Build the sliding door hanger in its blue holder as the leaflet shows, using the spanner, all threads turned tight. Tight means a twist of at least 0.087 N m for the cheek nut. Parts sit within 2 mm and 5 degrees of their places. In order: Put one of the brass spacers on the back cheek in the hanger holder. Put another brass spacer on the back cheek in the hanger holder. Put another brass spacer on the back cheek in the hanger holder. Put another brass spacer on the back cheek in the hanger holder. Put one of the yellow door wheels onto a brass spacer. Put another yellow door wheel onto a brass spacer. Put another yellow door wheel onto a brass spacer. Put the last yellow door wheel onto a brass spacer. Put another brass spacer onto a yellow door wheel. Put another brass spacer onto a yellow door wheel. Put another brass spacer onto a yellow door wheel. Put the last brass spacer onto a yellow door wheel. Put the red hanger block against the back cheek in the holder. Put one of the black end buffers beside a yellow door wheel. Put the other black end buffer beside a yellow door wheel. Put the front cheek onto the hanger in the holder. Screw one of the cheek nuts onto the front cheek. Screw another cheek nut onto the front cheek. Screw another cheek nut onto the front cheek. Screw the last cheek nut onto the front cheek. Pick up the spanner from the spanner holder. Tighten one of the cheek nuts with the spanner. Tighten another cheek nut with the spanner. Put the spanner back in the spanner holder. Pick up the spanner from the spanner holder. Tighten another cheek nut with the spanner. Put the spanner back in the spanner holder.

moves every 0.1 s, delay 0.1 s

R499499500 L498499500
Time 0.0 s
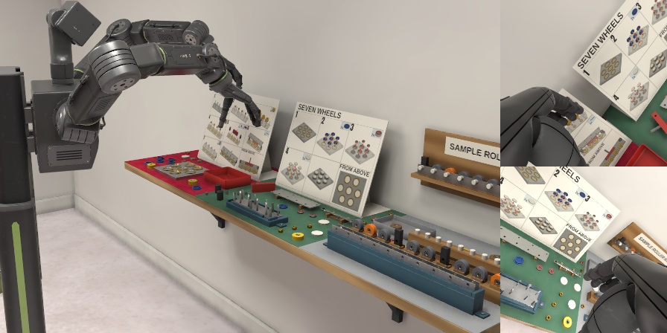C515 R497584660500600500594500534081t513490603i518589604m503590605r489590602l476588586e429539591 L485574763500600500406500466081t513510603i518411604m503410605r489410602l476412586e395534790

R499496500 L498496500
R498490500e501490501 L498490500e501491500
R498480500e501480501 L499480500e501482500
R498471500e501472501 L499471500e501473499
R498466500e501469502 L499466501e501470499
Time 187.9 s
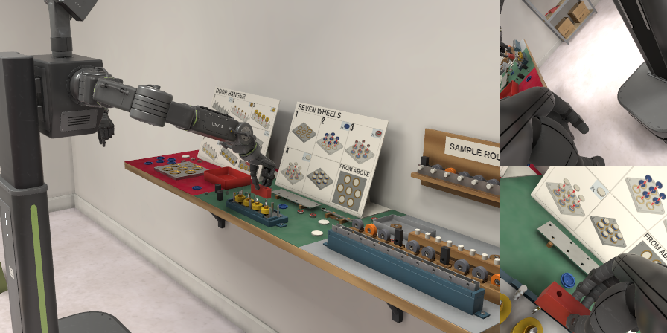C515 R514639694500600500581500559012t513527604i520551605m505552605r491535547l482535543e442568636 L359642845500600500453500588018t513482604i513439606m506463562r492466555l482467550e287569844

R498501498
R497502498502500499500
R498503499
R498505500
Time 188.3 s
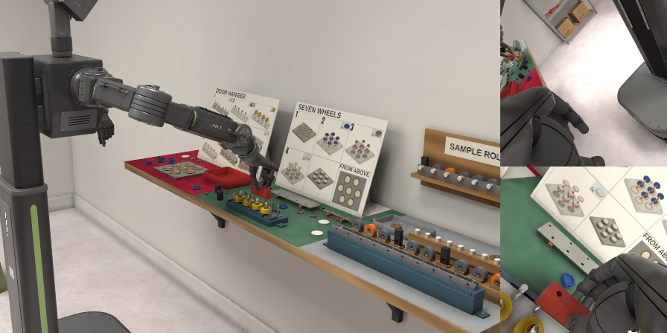C515 R514639694501600502581498559012t513527604i520551605m505552605r491535547l482535543e441568635 L358642845500600500453500588018t513482604i513439606m506463562r492466555l482467550e287569844

R499510500
R499514500
R499516499
R499516499
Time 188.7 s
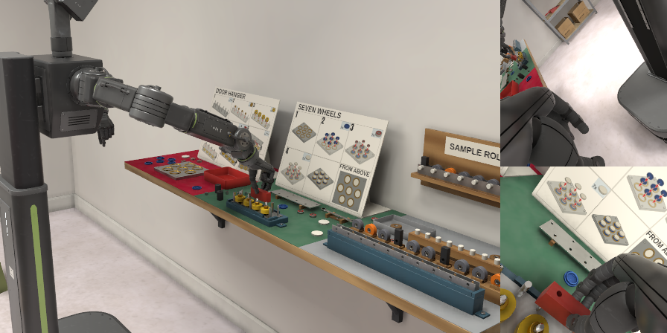C515 R513643694501600502581498559012t513527604i520551605m505552605r491535547l482535543e442568636 L358642845500600500453500588018t513482604i513439606m506463562r492466555l482467550e287569844

R499515499
R499513500
R499509500
hold
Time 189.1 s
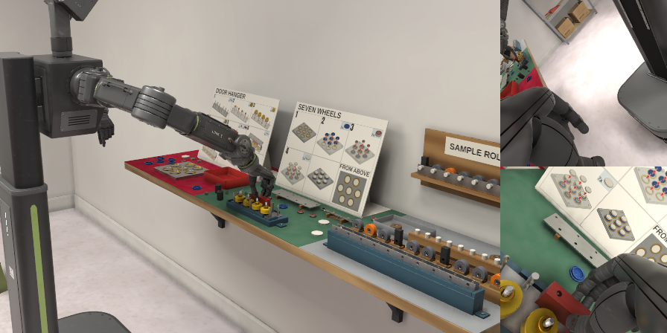C515 R513647694501600502581498559012t513527604i520551605m505552605r491535547l482535543e443569637 L359642845500600500453500588018t513482604i513439606m506463562r492466555l482467550e287569844

hold
hold
hold
Rt501509497i499495498m500496498
Rt501500500i500499500m500499500
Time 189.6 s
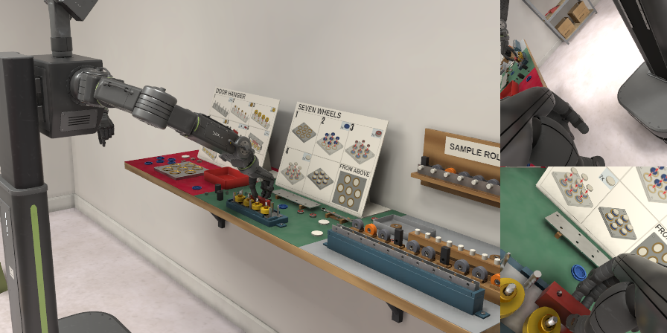C515 R513648694501600502581498559012t513527604i520551605m505552605r491535547l482535543e444569637 L358642845500600500453500588018t513482604i513439606m506463562r492466555l482467550e287569844

Rt500499500i500501500m500501500
R499497499t500499500i500502500m500502500
R499494499t500499500i500503500m500503500
R499489500t500498500i500503500m500503500
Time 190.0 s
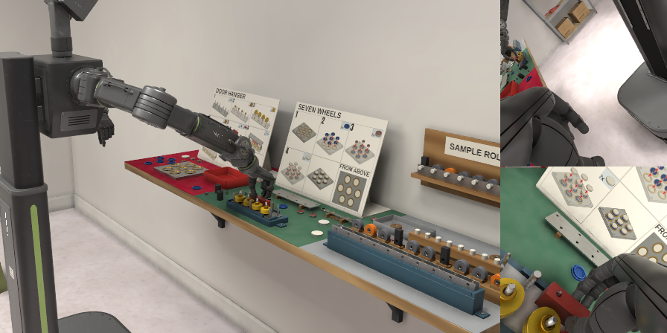C515 R513648694501600502581498559016t513525605i520553606m505554605r491535547l482535543e443569637 L359642845500600500453500588018t513482604i513439606m506463562r492466555l482467550e287569844

R497481504500499500500t500492500i500508500m500508500r500499503l500500501
R493474509500498500500t500490500i500510500m500510500l500498505
R484472521500497500500r500498504l500499503
R475474533500495500500r500499505
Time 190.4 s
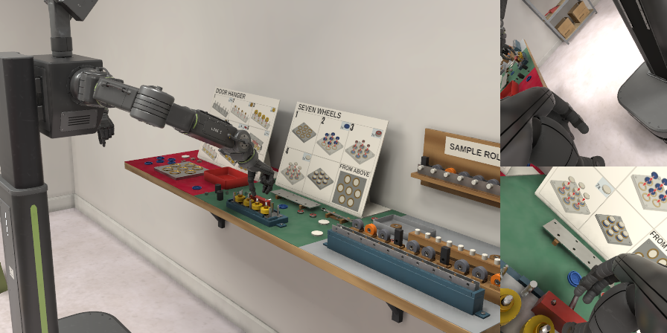C515 R513643695501600502580498559033t513517605i520562606m505563605r492534550l482533546e442569636 L359642845500600500453500588018t513482604i513439606m506463562r492466555l482467550e287569844

R466478545499494500500m500501500l501500501
R462483553499492501500
R459489556499492501500r500500501
R458496557499491501500r500501501l500500501
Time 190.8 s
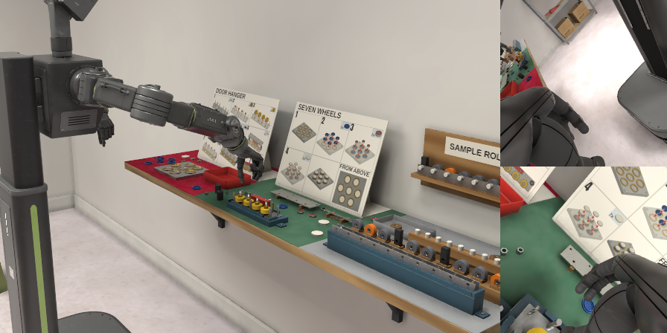C515 R503636709501600502576498564038t513514604i520565606m505565605r492533554l482533547e442568636 L358642845500600500453500588018t513482604i513439606m506463562r492466555l482467550e287569844

R459507556499492500500l500500501
R460518555500491500500l500500501e527506528
R461527552500492500500l500500501e529507534
R464530549500492501500l500500501
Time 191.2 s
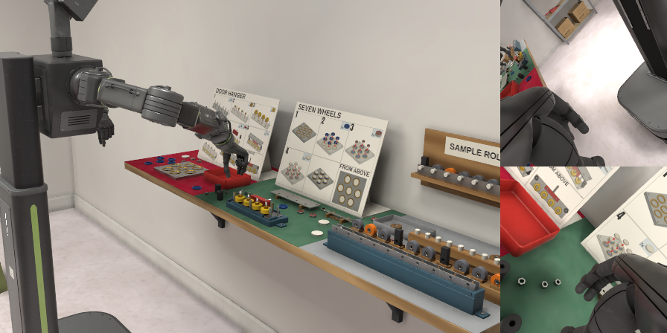C515 R491639726501600500571499571038t513514604i520565606m505565605r492534555l482533548e448570642 L358642846500600500453500588018t513482604i513439606m506463562r492466555l482467550e287569844

R467528544500493501500l500500501
R471525538500493501500
R476520530500495500500
R482515522500496500500
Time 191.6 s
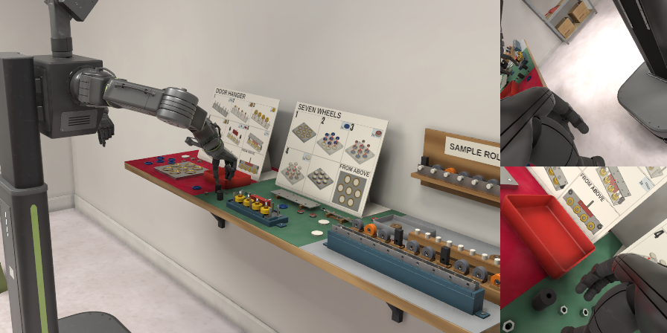C515 R482647740500600500565500576038t513514604i520565606m505565605r492534555l482533549e456572652 L358642846500600500453500588018t513482604i513439606m506463562r492466555l482467550e287569844

R488510514
R494505507
hold
hold
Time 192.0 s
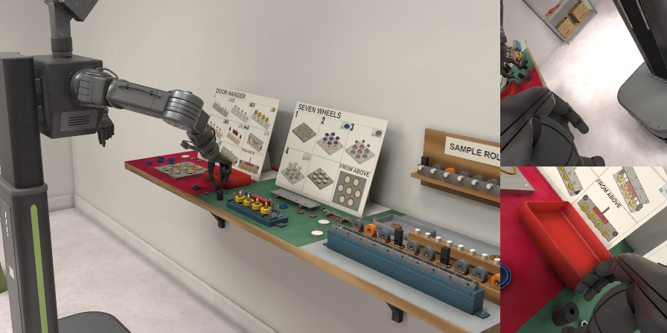C515 R479651745500600500563500578038t513514604i520565606m505565605r492534555l482533549e459575658 L358642846500600500453500588018t513482604i513439606m506463562r492466555l482467550e287569844

hold
R499506499t500503500i500496500m500497500
R499512500t500505500i500494500m500495500
R499515500t500505500i500494500m500495500
R500513500t500504500i500494500m500495500
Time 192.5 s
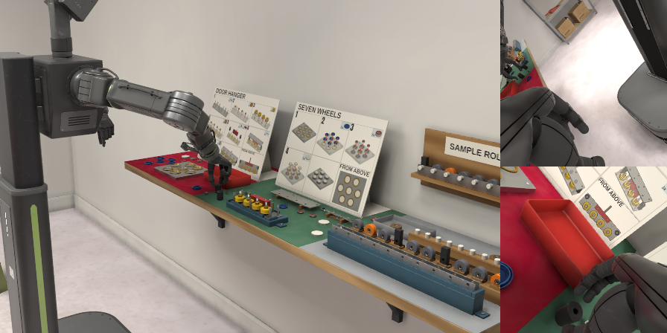C515 R479653745500600500563500578031t513517605i520560606m505561605r492534555l482533549e460576658 L358642846500600500453500588018t513482604i513439606m506463562r492466555l482467550e287569844

R500508499t500504500i500494500m500495500
Rt500504500i500494500m500495500
Rt500504500i500493500m500495500
Rt500505500i500493500m500495500
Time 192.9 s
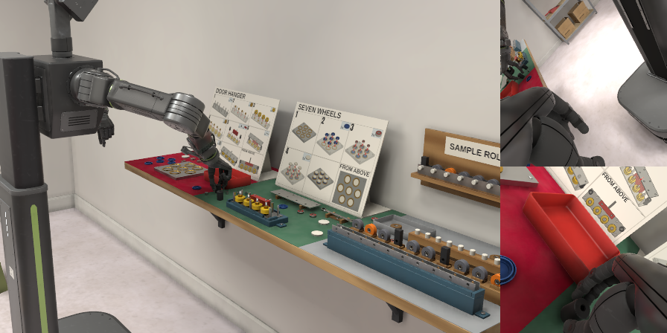C515 R479655745500600500563500578020t513522605i520553606m505555605r492534555l482533549e460577659 L358642846500600500453500588018t513482604i513439606m506463562r492466555l482467550e287569844

Ri500493500m500495500
Rt500499500i499499499m500494500
Rt500505499i499496498m500499499
Rt501511497i499494498m500498498r500500499l501500499
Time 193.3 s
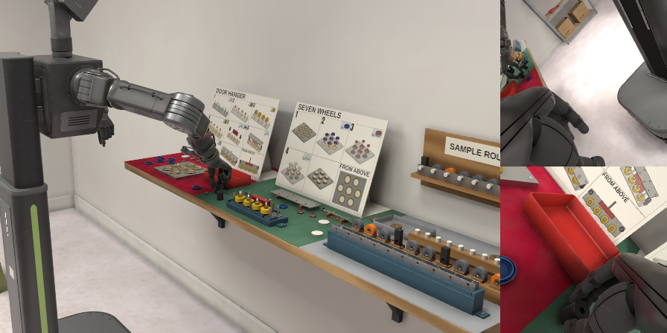C515 R479655745500600500563500578016t513521605i520550606m505550606r492534555l482533549e460577659 L358642846500600500453500588018t513482604i513439606m506463562r492466555l482467550e287569844

Rt501512497r500500497l501500498
Rt501509498i499495499
R499498499l500500498
R500495499i498494498r500500498l500500498
